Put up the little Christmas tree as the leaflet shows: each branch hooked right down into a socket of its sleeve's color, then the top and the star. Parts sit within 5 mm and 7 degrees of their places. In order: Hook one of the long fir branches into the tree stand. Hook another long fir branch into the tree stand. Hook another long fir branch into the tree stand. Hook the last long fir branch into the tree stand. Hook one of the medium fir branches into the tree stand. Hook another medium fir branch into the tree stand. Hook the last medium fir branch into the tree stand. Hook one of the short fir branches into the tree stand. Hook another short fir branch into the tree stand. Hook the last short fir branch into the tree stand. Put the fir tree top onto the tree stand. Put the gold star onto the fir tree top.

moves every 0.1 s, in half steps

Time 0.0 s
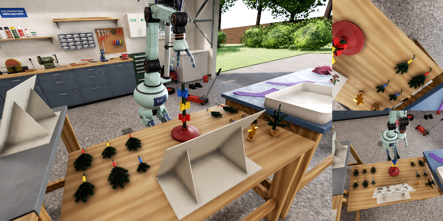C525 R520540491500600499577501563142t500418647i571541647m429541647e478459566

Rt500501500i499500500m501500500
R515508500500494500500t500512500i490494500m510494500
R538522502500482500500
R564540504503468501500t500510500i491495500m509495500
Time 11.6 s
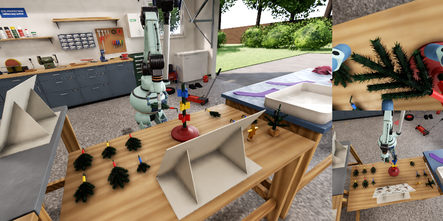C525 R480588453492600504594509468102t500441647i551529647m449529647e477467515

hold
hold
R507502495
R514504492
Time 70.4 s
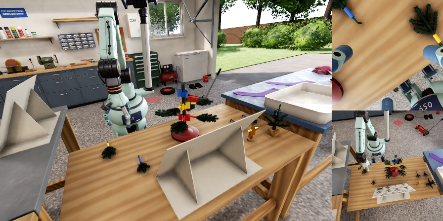C525 R437587405499600503434497575098t500443646i549529647m450528646e430466469

R403566490504534500500
R407574490503532503500
R415580491501530504500
R435592494501524502500
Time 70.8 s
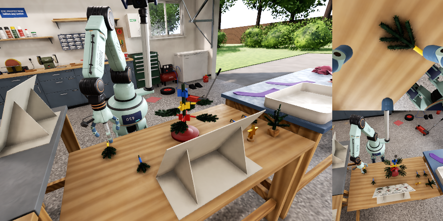C525 R419601403499600506452495588098t500443646i549529647m450528646e425472456

R457596496501516502500
R475586497501508502500
R491562499i500499500
R498532501
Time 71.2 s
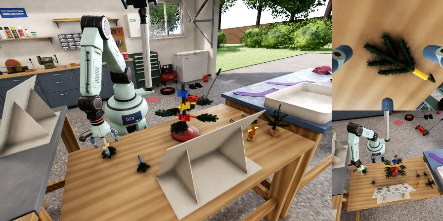C525 R412620402500600507459493591098t500443646i549529647m450528646e421482443

R500510500
hold
hold
R500518500501500502500
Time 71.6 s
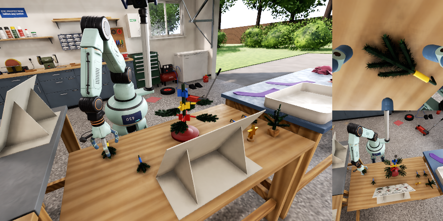C525 R412620402499600507459494591098t500443646i549528647m450528646e421483442

R499536498
R499542498
R500536500
R500522500498500501500
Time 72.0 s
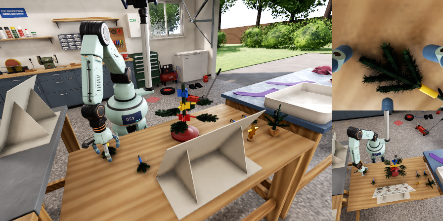C525 R412629402499600507459493591098t500443646i549528647m450528646e421489437

hold
hold
hold
Rt500512500i489494500m511494500
hold
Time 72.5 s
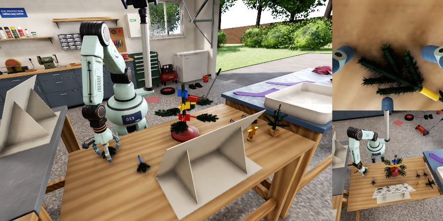C525 R412629402498600506459493591088t500449647i545526647m455526647e421489437

Ri490494500m511494500
Rt500499500i499500500m501500500
Rt500502500i495497500m505497500
Rt500507499i491495499m509495499
Rt500509498i488494498m511493498
Rt500509499
Rt500508499
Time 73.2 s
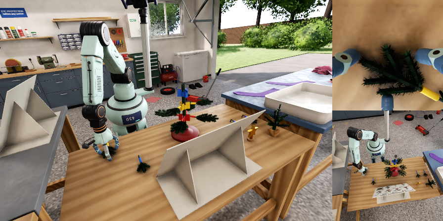C525 R412629402498600506459494591079t500452646i541524647m458524646e421489437

hold
hold
R500472500
R503444501500498500500
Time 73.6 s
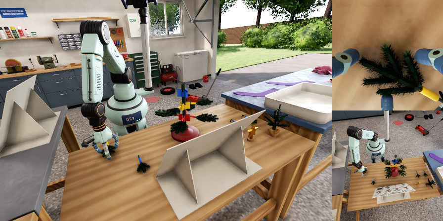C525 R412627402498600506459494591079t500452646i541524646m458523646e421488438

R510428509500490500500i490494498
R521426520502478499500
R539432534501460497500
R554442547503444497500
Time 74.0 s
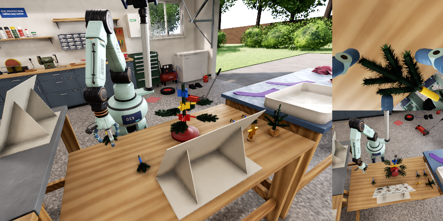C525 R419610407498600506439494579079t500452646i541523646m458523646e424476450

R560450553505436496500
R562456553504434494500
R562462553504436494500
R565464554502436495500
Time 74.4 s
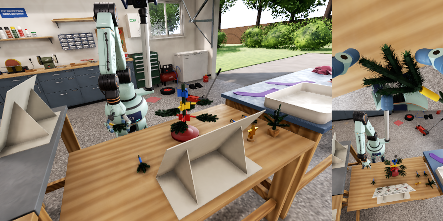C525 R430601418497600507411495546079t500452646i541523646m458523646e429468464

R564464552502434495500i491493499
R562464553504434494500
R562466553506436493500
R562468553504434494500
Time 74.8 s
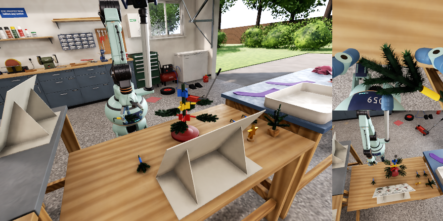C525 R444593430497600507400497498079t500452646i542523646m459524646e431463477

R562468553504434494500
R565468554504436494500
R564470552504436494500
R564472552506434493500
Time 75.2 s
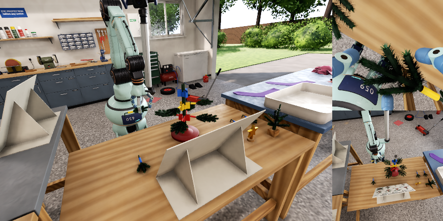C525 R460586443496600508417501445079t500452646i542523646m459524646e430459487

R567472553506434493500
R567472553505436491500
R564472552505436491500
R566472551506434493500
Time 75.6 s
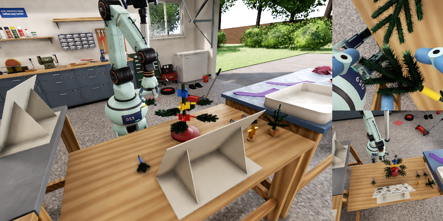C525 R474579455496600509453506412079t500452646i542523646m459524646e427458492

R566472551506434493500
R568474550506434493500
R568474550505436491500i489495499
R568476550505436491500
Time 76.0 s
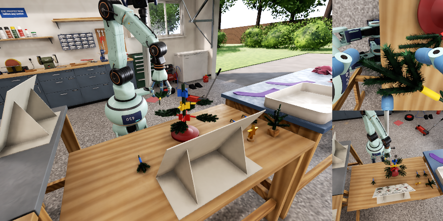C525 R488573466496599509501509400079t500452646i541523646m459524646e428458492

R568476546506436493500
R568480535506440493500
R559492513504454494500
R545502495502470495500
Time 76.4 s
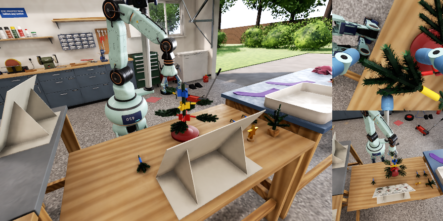C525 R501570472495599510540511409079t500452646i541523647m459523646e434459490

R525502492503486497500
R507500497
hold
hold
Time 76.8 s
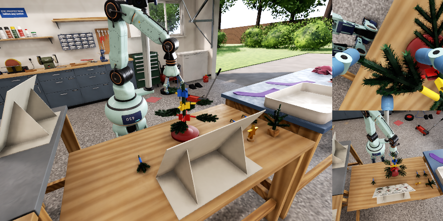C525 R503570472496599511543512410079t500452646i541523647m459523646e437460489

R503502492
R507502484
R509504479
R509508479i490493498m509493499
